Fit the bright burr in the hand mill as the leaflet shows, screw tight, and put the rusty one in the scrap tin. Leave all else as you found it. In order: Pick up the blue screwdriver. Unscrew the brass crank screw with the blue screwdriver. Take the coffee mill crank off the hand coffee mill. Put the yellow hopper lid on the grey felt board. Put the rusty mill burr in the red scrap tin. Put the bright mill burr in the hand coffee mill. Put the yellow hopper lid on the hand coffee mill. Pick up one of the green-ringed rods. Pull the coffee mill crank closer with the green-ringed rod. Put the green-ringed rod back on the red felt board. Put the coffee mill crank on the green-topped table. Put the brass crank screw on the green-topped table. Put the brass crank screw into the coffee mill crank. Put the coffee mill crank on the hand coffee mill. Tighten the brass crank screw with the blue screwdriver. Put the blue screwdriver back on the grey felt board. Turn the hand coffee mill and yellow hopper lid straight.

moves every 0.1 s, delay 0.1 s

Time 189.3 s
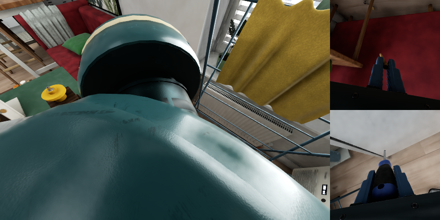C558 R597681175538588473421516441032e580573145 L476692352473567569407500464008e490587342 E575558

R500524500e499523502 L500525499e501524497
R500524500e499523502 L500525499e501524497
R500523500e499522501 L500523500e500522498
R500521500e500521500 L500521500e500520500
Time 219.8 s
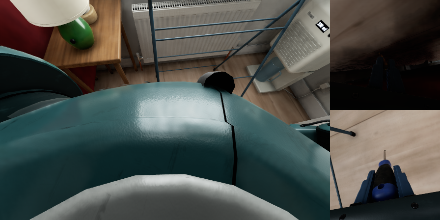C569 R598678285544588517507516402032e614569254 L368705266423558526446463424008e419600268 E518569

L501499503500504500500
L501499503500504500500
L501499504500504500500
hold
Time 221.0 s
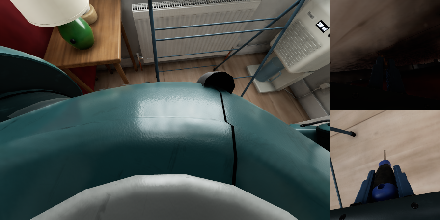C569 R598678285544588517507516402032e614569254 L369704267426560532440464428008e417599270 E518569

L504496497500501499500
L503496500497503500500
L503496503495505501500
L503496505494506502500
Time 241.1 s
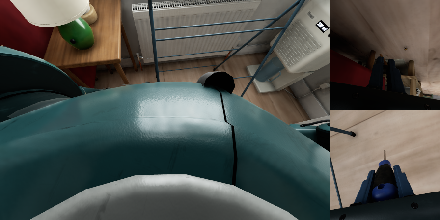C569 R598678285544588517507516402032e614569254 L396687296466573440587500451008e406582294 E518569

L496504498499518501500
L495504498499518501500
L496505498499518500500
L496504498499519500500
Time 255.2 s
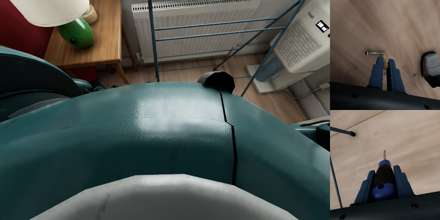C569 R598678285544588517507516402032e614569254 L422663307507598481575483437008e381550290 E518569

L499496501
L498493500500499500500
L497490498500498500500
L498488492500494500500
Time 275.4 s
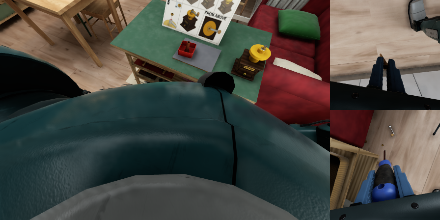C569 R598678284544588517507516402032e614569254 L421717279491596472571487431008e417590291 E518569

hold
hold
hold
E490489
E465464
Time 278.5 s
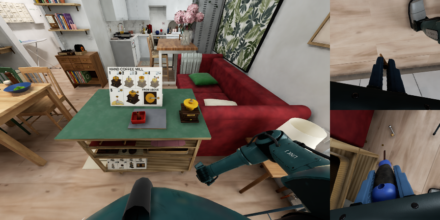C540 R562689316530588536552516416032e591580296 L408728229505596471595486472008e401605218 E490540

L495489505502502502500
L491479508502503503500
L488470512503504504500
L484461516504505505500
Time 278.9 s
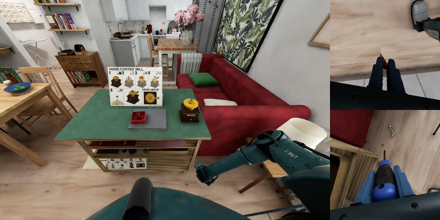C540 R562689316531588536552516416032e591580296 L405719232499597474594492467008e393599215 E490540

L481456518504506506500
L480452520504506506500
L480452521505506506500
L480452520505507506500
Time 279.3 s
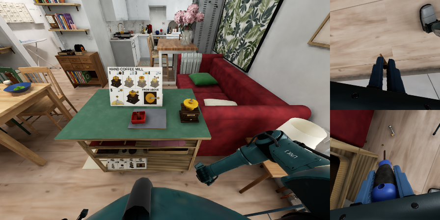C540 R562689316531588536552516416032e591580296 L396700241489598482591503459008e381586212 E490540

L480452520504507507500
L480452521504507507500
L480452521505506506500
L480452520505506506500
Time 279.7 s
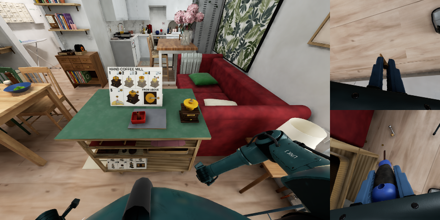C540 R562689316531588536552516416032e591580296 L388679249478597490586514451008e373572211 E490540

L481452520505507507500
L481451521504507507500
L480451521504507507500
L480452521505506506500
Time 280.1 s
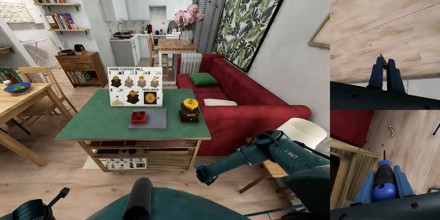C540 R562689316531588536552516416032e591580296 L380659258468595499578526444008e368557210 E490540

L481452520505506506500
L482451521505506507500
L484452521505507507500
L489452522506506506500
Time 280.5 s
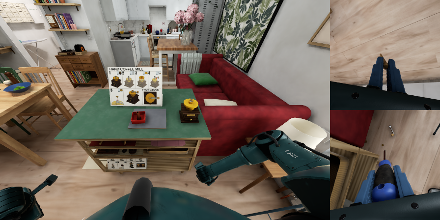C540 R562689316531588536552516416032e591580296 L373638267459591510570538439008e366542209 E490540

L494451524508505505500
L500451525509504504500
L504451526510503503500
L506451527510503503500
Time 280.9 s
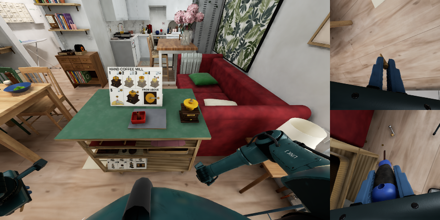C540 R562689316531588536552516416032e591580296 L372617277455586524564549441008e367531207 E490540

L507451527510503503500
L507451527510504503500
L507451527510504503500
L507451527510503503500
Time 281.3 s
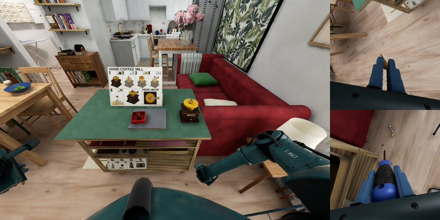C540 R562689316530588536552516416032e591580296 L375596289453580538558560446008e368527205 E490540

L508451527511503503500
L508451527511503503500
L508450526511504504500
L508452526511504504500
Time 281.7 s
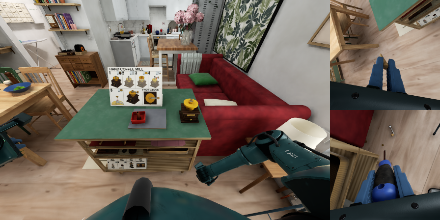C540 R562689316530588536552516416032e591580296 L379575300452571552553571453008e367531207 E490540

L509456526511505504500
L512462525511507505500
L515468524511508506500
L519473522512510507500
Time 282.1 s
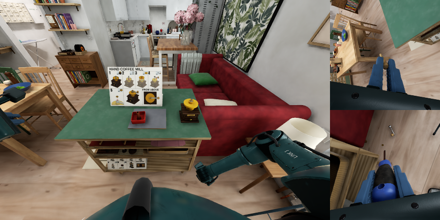C540 R562689316530588536552516416032e591580296 L384559310453558567544581460008e366546216 E490540

L521477521513511507500
L522479521513512508500
L522480521512512508500
L523480520512512508500
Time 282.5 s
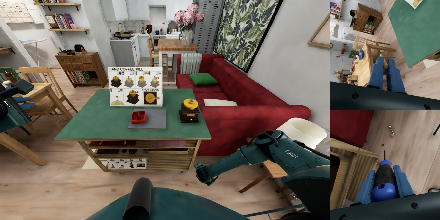C540 R562689316531588536552516416032e591580296 L393549319460540583528591470008e366553222 E490540

L523480519512512507500
L523480519512512507500
L523479520513512508500
L523480519513512508500
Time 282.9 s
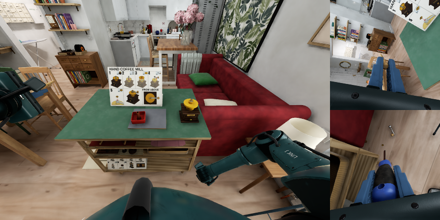C540 R562689316531588536552516416032e591580296 L402541328473520594513598483008e368559228 E490540

L522480518512512507500
L520482515510511506500
L517485513508509505500e511525515
L512490509506506504500e516534516
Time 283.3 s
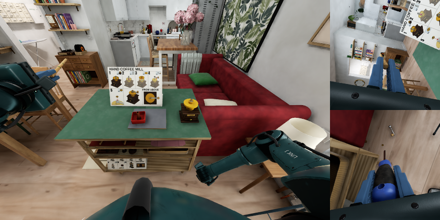C540 R562689316530588536552516416032e591580296 L411533335487504599502600496008e371565233 E490540

L506495505504503502500e515530512
Le508515505
hold
L500500500
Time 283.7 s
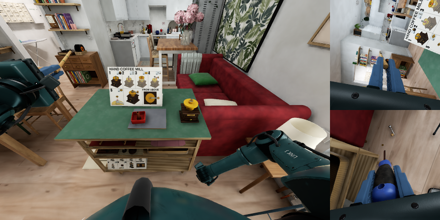C540 R562689316531588536552516416032e591580296 L413532336489500599500600500008e375573236 E490540

hold
hold
R500502500 L500502500
R500505500e500505500 L500505500e500505500
R500508500e501509500 L500508500e500509500
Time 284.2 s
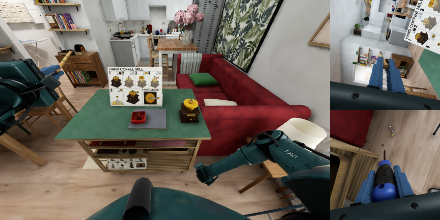C540 R563689316531588536552516416032e591581296 L413532336489500599500600500008e375574236 E490540

R500511500e501512500 L500511500e500513500
R500514500e500515501 L500514500e500515500
R500518500e500518501 L500518500e500519500
R499521500e500521500 L500521500e500521499
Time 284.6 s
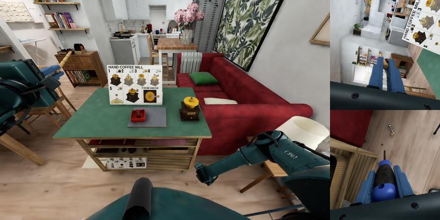C540 R563689316531588536552516416032e591581296 L413532336489500599500600500008e375574236 E490540

R500523500e499523499 L500524500e500522497
R500525500e498523499 L500525500e500522496
R500522500e499521500 L500523500e500521498
R500521500e500521500 L500521500e500521499
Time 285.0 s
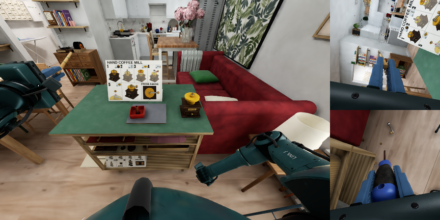C540 R562691316530588536552516416032e590582296 L413534336489500599500600500008e375575235 E490540

R500520500e500520500 L500520500e500521500
R500519500e501519500 L500519500e500520500
R500519499e500519500 L500519500e500520500
R500518500e501519500 L500519500e500519500
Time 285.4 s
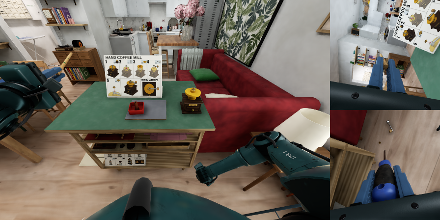C540 R562690316530588536552516416032e590582295 L413534336489500599500600500008e375575235 E490540

R500518500e501519501 L500519500e499519500
R500520500e501520501 L500520500e499520500
R500522500e500522500 L500522500e500522499
R500521500e500521500 L500521500e500522499
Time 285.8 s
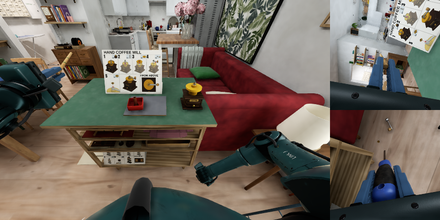C540 R562690316530588536552516416032e590582296 L413533336489500599500600500008e375575235 E490540

R500520500e500520500 L500520500e500521500
R500520500e501520500 L500519500e500521500
R500520500e501520500 L500520500e500521500
R500519500e501520500 L500520500e500520500
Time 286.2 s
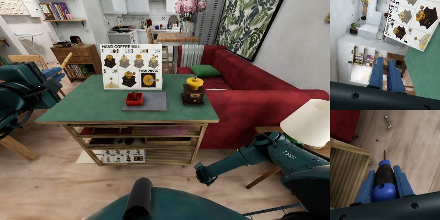C540 R562690316530588536552516416032e590582295 L413533336489500599500600500008e375575236 E490540

R500519500e500520501 L500520500e500520499
R500520500e500520500 L500520500e500520499
R500520500e500520500 L500520500e500520499
R500520500e500520500 L500520500e500520499
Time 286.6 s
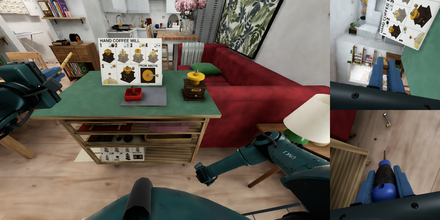C540 R562690316531588536552516416032e590582295 L413534336489500599500600500008e375575235 E490540

R500518500e500519501 L500518500e500520500
R500519500e500519501 L500518500e500520500
R500519500e500519500 L500519500e500520500
R500520500e500520500 L500520500e500520499
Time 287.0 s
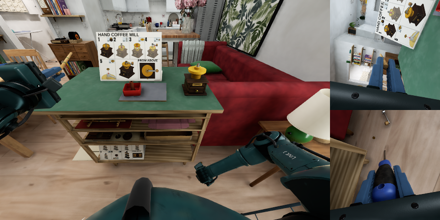C540 R562690316531588536552516416032e590582296 L413533336489500599500600500008e375575236 E490540

R500519500e500520500 L500520500e499520499
R500519500e501520500 L500520500e499520500
R500520500e501521500 L500521500e500521500
R500522500e500521500 L500521500e500522499
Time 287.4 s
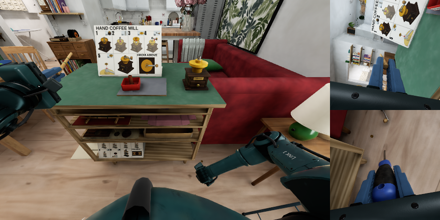C540 R562690316530588536552516416032e590582296 L413533336489500599500600500008e375575236 E490540

R500521500e500520500 L500520500e500521499
R500518500e501519501 L500518500e500519500
R500518500e501519501 L500519500e499520500
R500521500e500521500 L500522500e500521499
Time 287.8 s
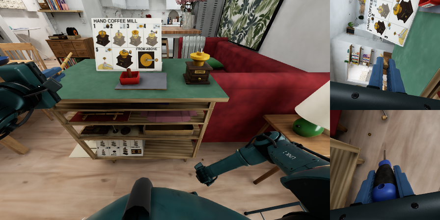C540 R562690316530588536552516416032e590582296 L413533336489500599500600500008e375575236 E490540

R500521500e500521500 L500521500e500521499
R500520500e500521500 L500520500e500521499
R500520500e500520500 L500520500e500521500
R500520500e500520500 L500520500e500520500
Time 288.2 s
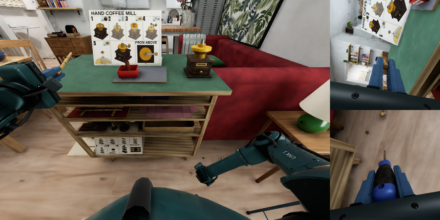C540 R562690316531588536552516416032e590582295 L413533336489500599500600500008e375575235 E490540

R500519500e500520500 L500519500e500520500
R500519500e500519500 L500519500e500520499
R500519499e500519500 L500519500e500519499
R500518499e501518501 L500518500e499518500
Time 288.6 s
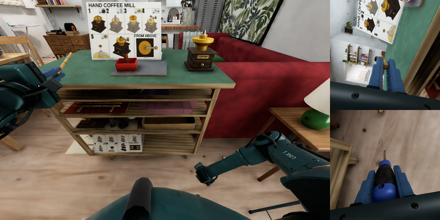C540 R562690316531588536552516416032e590582295 L413534336489500599500600500008e375575235 E490540

R500515500e503517501 L500515500e499518502
R500511501e503514501 L500512500e499516503
R500508501e502510501 L500508500e500511502
R500505500 L500505500e500506500
